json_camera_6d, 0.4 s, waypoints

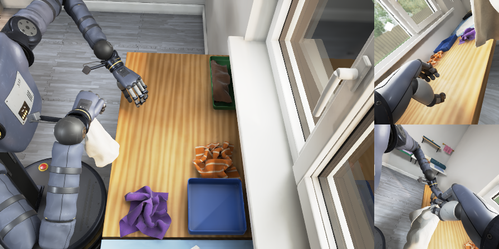R -306 -44 1038, -14 22 97, 20 -95 24, 0, tips 17 44 124, 23 56 127, 3 46 125, -13 47 122, -28 49 110. L -204 -89 1304, 26 78 57, -67 -28 69, 44, tips 15 -18 124, 21 -76 125, 4 -76 125, -12 -78 122, -27 -79 109. Base. Camera 1846, 5 -59 -80
{"right": {"position": [-0.306, -0.044, 1.038], "rotation": [-0.968, -0.232, -0.092, 0.204, -0.949, 0.242], "gripper": 0.000, "thumb": [0.017, 0.044, 0.124], "index": [0.023, 0.056, 0.127], "middle": [0.003, 0.046, 0.125], "ring": [-0.013, 0.047, 0.122], "little": [-0.028, 0.049, 0.110]}, "left": {"position": [-0.204, -0.089, 1.304], "rotation": [-0.698, 0.555, -0.453, -0.668, -0.279, 0.690], "gripper": 0.044, "thumb": [0.015, -0.018, 0.124], "index": [0.021, -0.076, 0.125], "middle": [0.004, -0.076, 0.125], "ring": [-0.012, -0.078, 0.122], "little": [-0.027, -0.079, 0.109]}, "base": [0.000, 0.000, 0.000]}

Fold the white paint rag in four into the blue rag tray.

{"right": {"position": [-0.306, -0.044, 1.038], "rotation": [-0.968, -0.232, -0.092, 0.204, -0.949, 0.243], "gripper": 0.000, "thumb": [0.020, 0.081, 0.102], "index": [0.019, 0.029, 0.115], "middle": [0.006, 0.036, 0.119], "ring": [-0.013, 0.047, 0.122], "little": [-0.028, 0.049, 0.110]}, "left": {"position": [-0.204, -0.089, 1.304], "rotation": [-0.698, 0.555, -0.453, -0.668, -0.279, 0.690], "gripper": 0.043, "thumb": [0.015, -0.018, 0.124], "index": [0.021, -0.075, 0.125], "middle": [0.004, -0.076, 0.125], "ring": [-0.012, -0.077, 0.122], "little": [-0.027, -0.079, 0.109]}, "base": [0.000, 0.000, 0.000]}
